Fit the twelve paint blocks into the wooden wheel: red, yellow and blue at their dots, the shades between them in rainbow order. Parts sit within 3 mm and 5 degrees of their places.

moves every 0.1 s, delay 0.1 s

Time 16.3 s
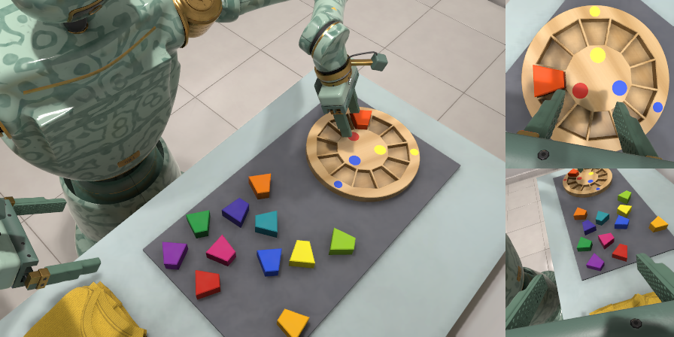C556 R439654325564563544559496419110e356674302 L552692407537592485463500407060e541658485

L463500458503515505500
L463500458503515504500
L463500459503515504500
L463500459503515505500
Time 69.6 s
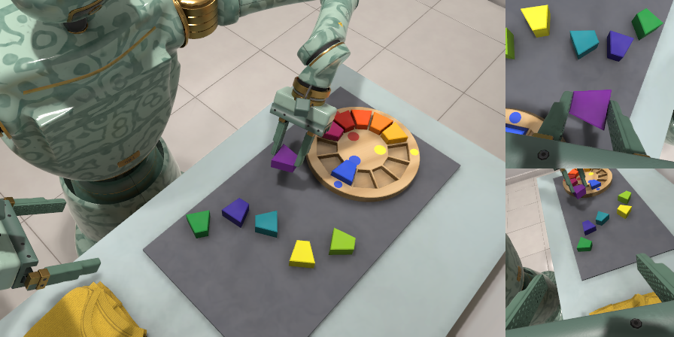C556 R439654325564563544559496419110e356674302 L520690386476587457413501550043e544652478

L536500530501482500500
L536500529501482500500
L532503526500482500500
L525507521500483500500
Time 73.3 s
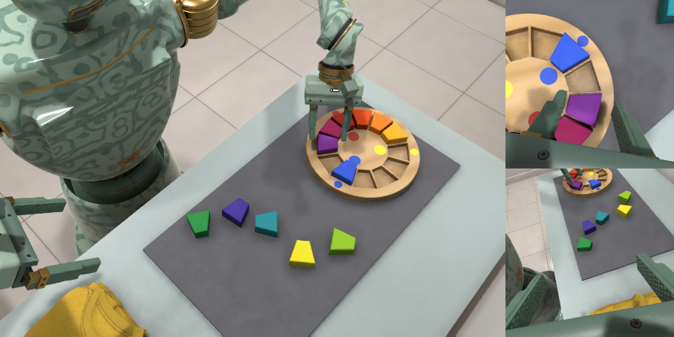C556 R439654325564563544559496419110e356674302 L541696401498591458400501506056e535650496

L474499464509499499500
L472499462509499500500
L471500462509498500500
L471500462509498500500
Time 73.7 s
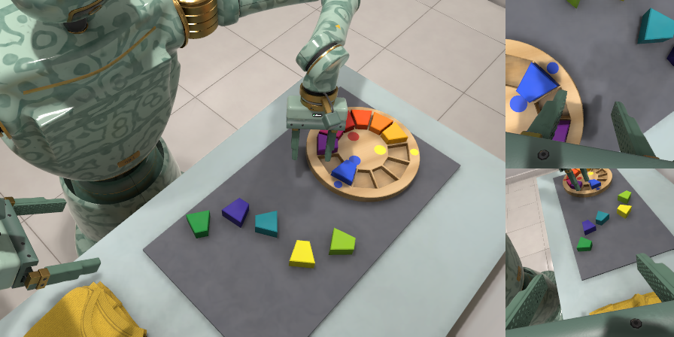C556 R439654325564563544559496419110e356674302 L530695386499596471400501504056e546651472

L471501462509499500500
L471502462509499500500
L472502463509499500500
L476502469509499500500
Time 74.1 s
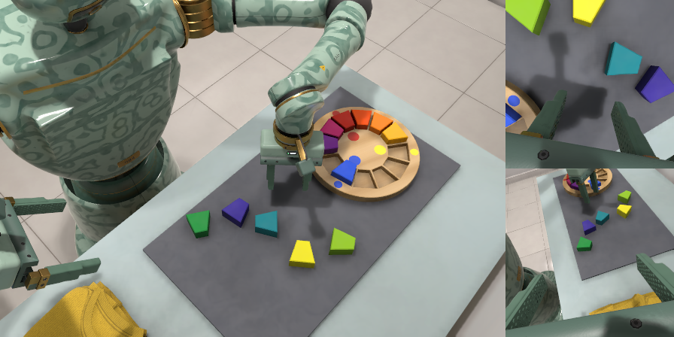C556 R439654325564563544559496419110e356674302 L517696369500599485400500502056e548647442

L481503476508499500500
L487502485505499500500
L493501493503500500500
L498500498502500500500
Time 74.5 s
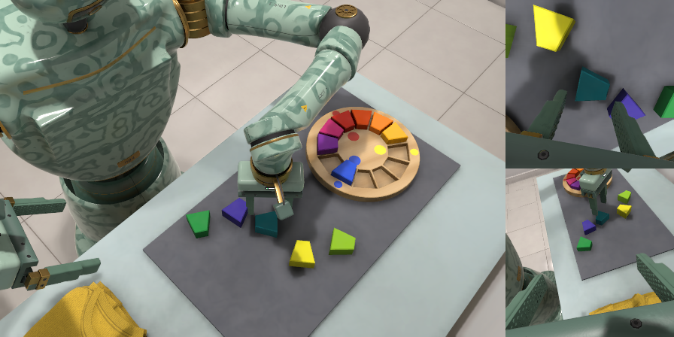C556 R439654325564563544559496419110e356674302 L509697358500600498400500500056e543644423

hold
hold
hold
L499505500
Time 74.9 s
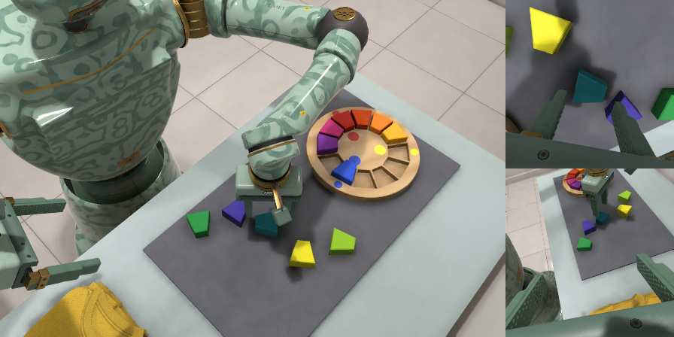C556 R439654325564563544559496419110e356674302 L508697357500600500400500500056e542643421

L499510500
L500515500
L500517500
L500516500
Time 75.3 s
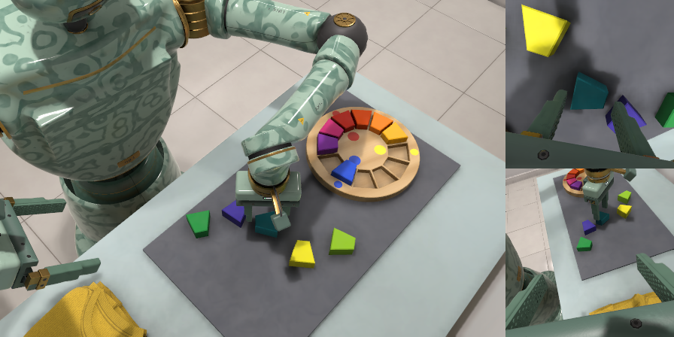C556 R439654325564563544559496419110e356674302 L508702357500600500400500500056e542646421

L500512500
L499508501
L499504501
hold
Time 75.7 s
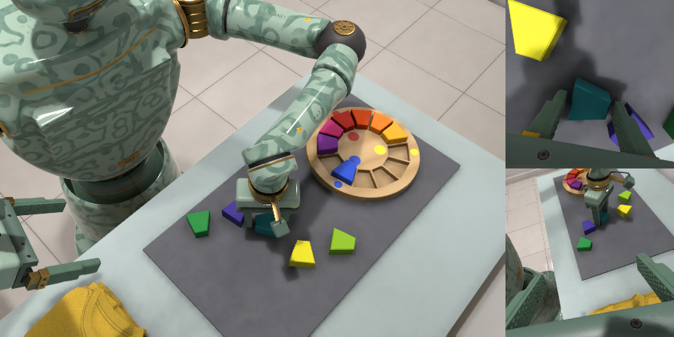C556 R439654325564563544559496419110e356674302 L508707357501600500400501500056e542650421

hold
L500499500499500500479
hold
L500500501500500500500
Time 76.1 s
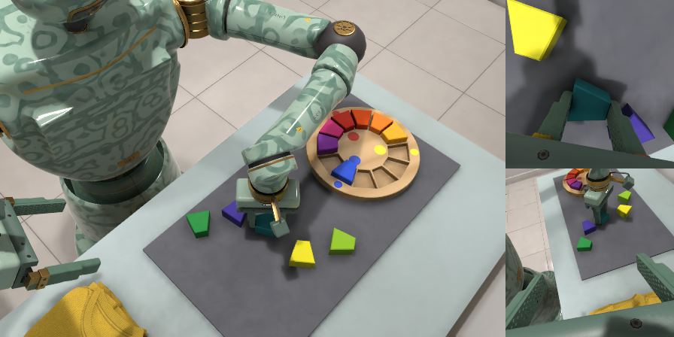C556 R439654325564563544559496419110e356674302 L508708357500600499400500500043e542650421

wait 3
L500495500500501500500
L500489500500504500500
L502479502500510500500
L505471504500515500500
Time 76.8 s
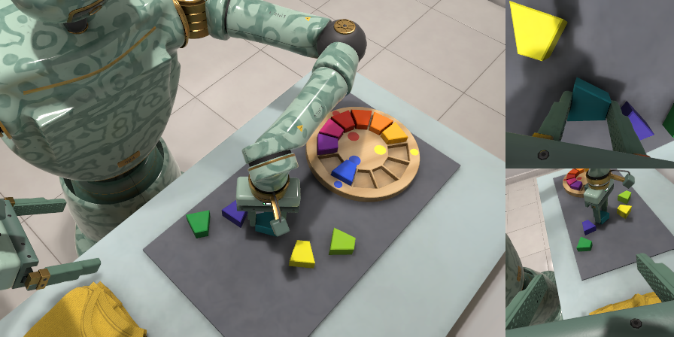C556 R439654325564563544559496419110e356674302 L508706357500600499400500503043e542649421

L511470506500517500500
L517475508500518500500
L521485511500518500500
L523493512500518499500
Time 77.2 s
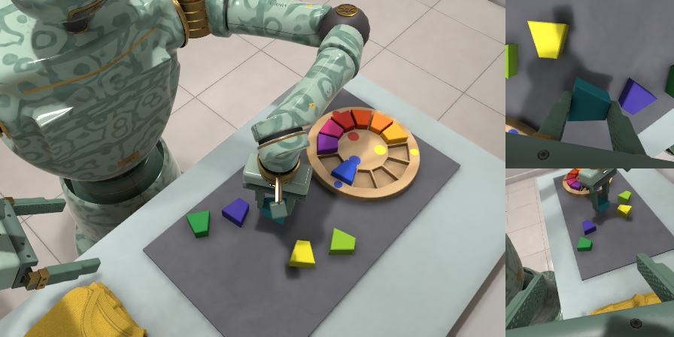C556 R439654325564563544559496419110e356674302 L513694359500600499404500528043e543644425

L524498513501518499500
L524500513501518500500
L524500512500519500500
L524499512500519500500
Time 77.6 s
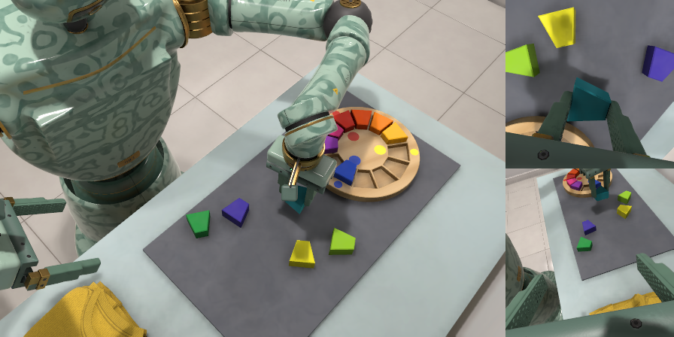C556 R439654325564563544559496419110e356674302 L524692365500600500415500553043e546646433

L524499513500518499500
L523500513500518499500
L523500513500519500500
L524499512500519500500
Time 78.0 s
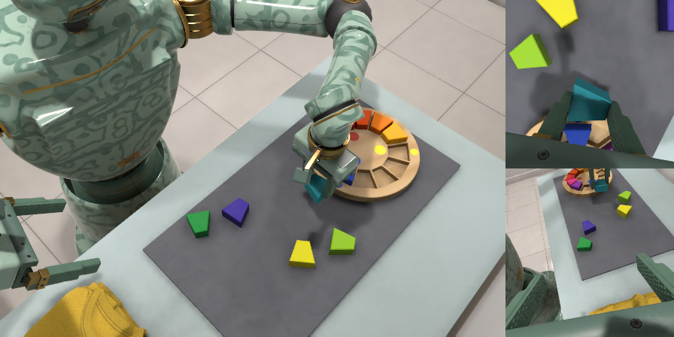C556 R439654325564563544559496419110e356674302 L534692370501600499434501575043e547650440

L524499512500518500500
L524499512500518499500
L524500513500518499500
L524500513500519500500
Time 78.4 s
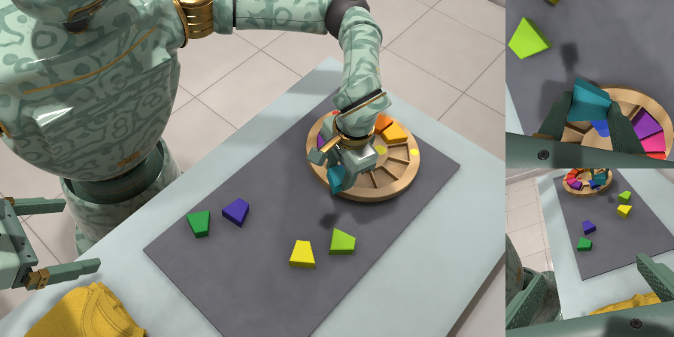C556 R439654325564563544559496419110e356674302 L545692375500600499458501591043e548653446

L523499512500519500500
L523499512500518499500
L520502511500518499500
L516505508500518500500
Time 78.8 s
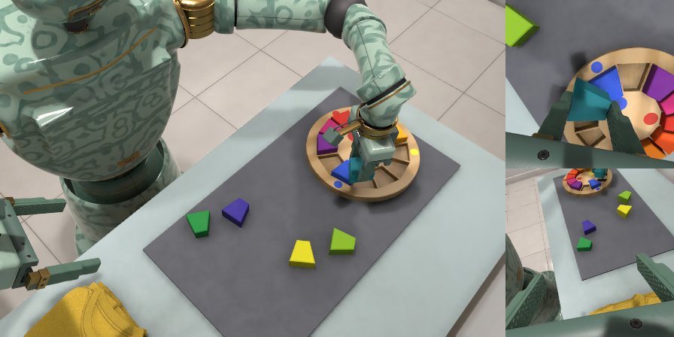C556 R439654325564563544559496419110e356674302 L556692381501600500485501599043e548655451

L510507505500514500500
L505508503500508499500
L501505502500504499500
L500503501
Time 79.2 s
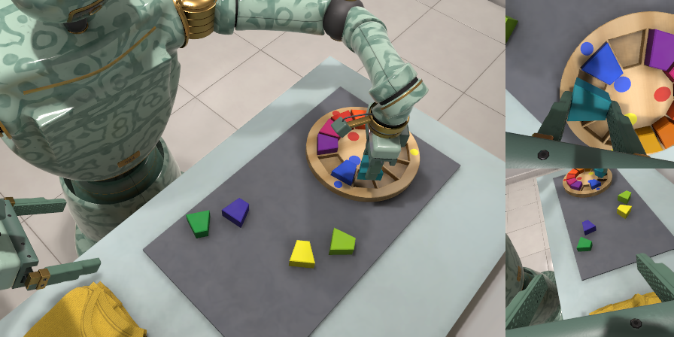C556 R439654325564563544559496419110e356674302 L561695383501600500505500600043e548658452

hold
hold
L499499500
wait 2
L499503501e499506500
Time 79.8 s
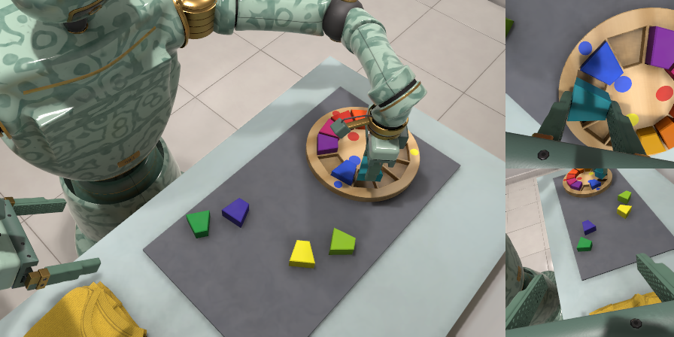C556 R439654325564563544559496419110e356674302 L561696383501600500507500600043e548659453

L499506501
L500510500
L500512500500499501500
L500512501
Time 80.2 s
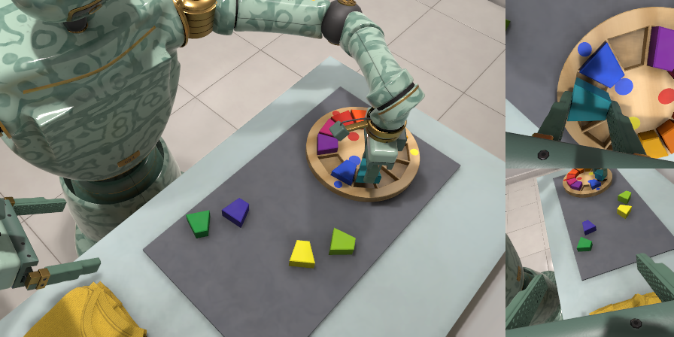C556 R439654325564563544559496419110e356674302 L561699383501600500507500600043e547662453

L499511501
L499509500
L500508500
hold
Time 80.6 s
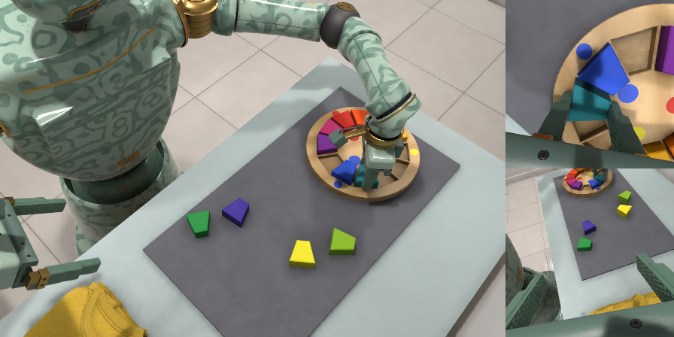C556 R439654325564563544559496419110e356674302 L561704384500600500506500600043e547664453

hold
L500500501500500500517
hold
hold
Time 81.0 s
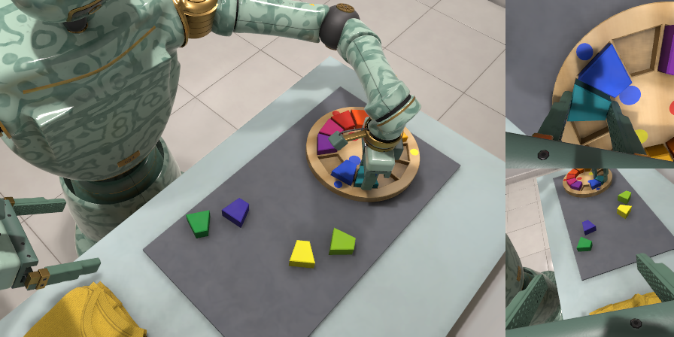C556 R439654325564563544559496419110e356674302 L561705383500600500506500600054e547665453

hold
L499500500
hold
hold
hold
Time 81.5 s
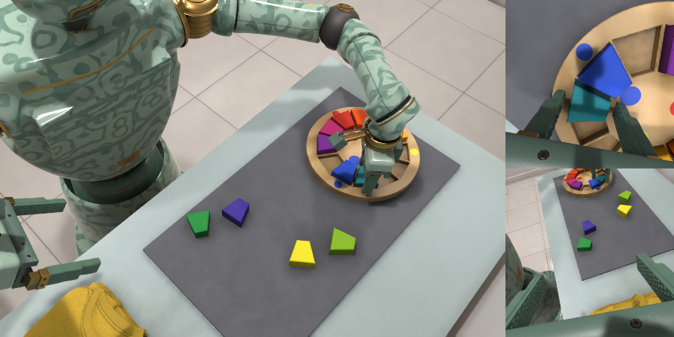C556 R439654325564563544559496419110e356674302 L561705383500600500506500600060e547665453

L500495501500501499500
L500489500
L498481500499503497500
L493476499499506495500
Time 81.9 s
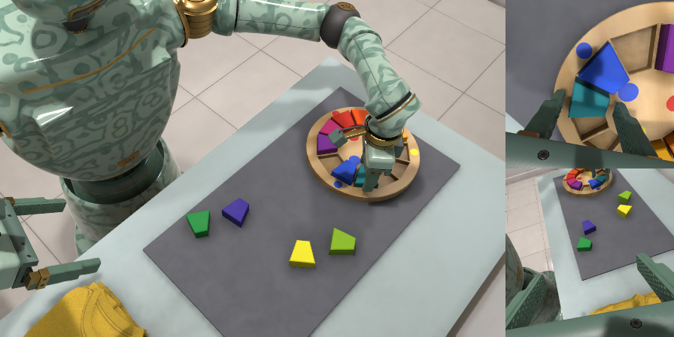C556 R439654325564563544559496419110e356674302 L561702383501600500507500600060e547664453

L484479497499508493500
L473487494499509493500
L462494492499509493500
L454497490498509493500
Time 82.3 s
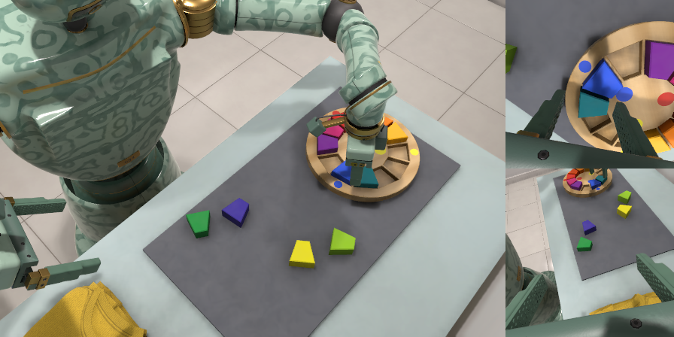C556 R439654325564563544559496419110e356674302 L552695381512599497520500598060e548660453

L451498489498508493500
L450499489498508493500
L450500489498509493500
L450500489497509493500
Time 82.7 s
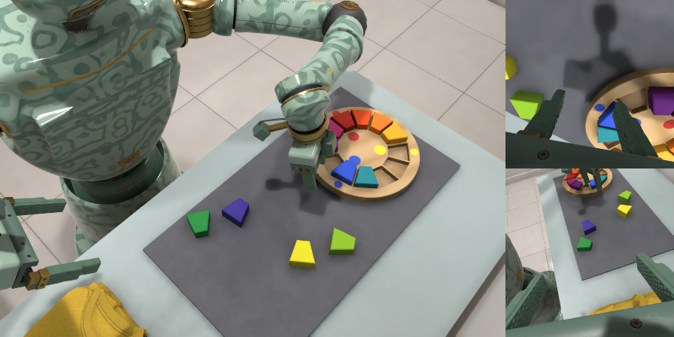C556 R439654325564563544559496419110e356674302 L530695377523597492532500595060e548658446

L450499489497509493500e494494463
L450499489497509494500
L450501489497509494500
L452503489496509494500
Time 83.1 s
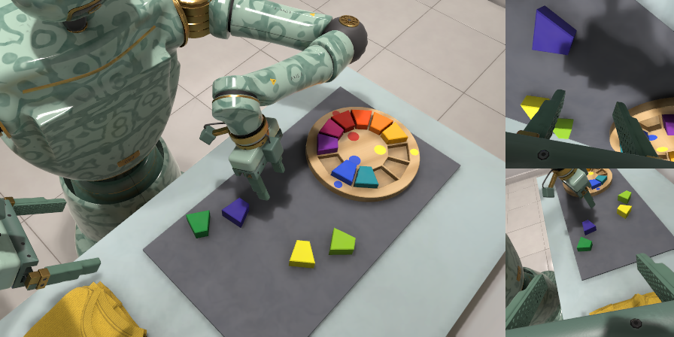C556 R439654325564563544559496419110e356674302 L508695371532594484545500589060e545655430

L459505490496509494500
L467505492496508494500
L479504495497506496500e488501478
L489502498498504498500
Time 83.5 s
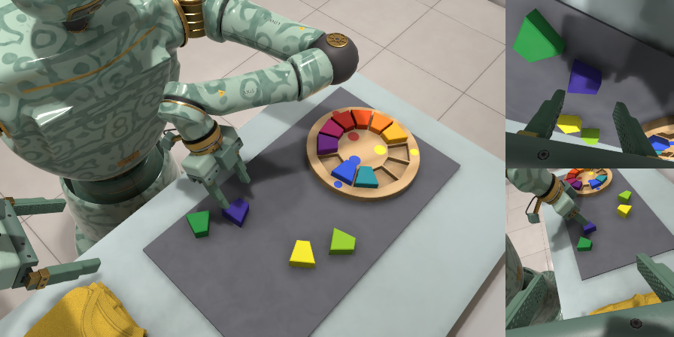C556 R439654325564563544559496419110e356674302 L492697367538589474556500583060e538650412

L496501500499503499500
hold
L499499500500500500500
L500499500
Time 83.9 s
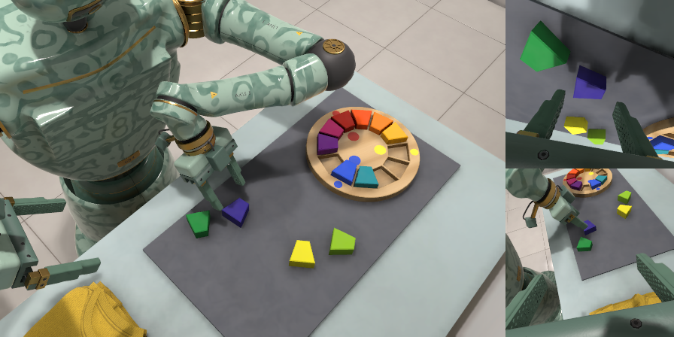C556 R439654325564563544559496419110e356674302 L490697367539588472559500581060e536651409

L500500500
L502504499
L504509498
L506513496
